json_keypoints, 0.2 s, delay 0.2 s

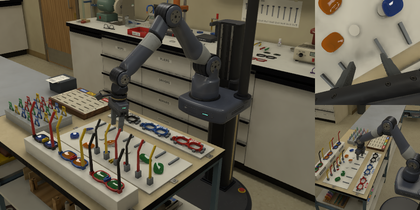R 575 -109 42, 9 -5 -99, -30 -95 2, 62. Base. Camera 1452 892 730, -69 -60 -41, -66 75 1
{"arm": {"points": [564.9, -103.2, 160.9, 587.9, -70.4, 40.6, 562.9, -148.4, 42.5]}, "base": [0.0, 0.0, 0.000]}

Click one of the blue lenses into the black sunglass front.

{"arm": {"points": [647.2, -172.7, 160.8, 684.8, -148.9, 42.0, 644.8, -220.4, 43.3]}}
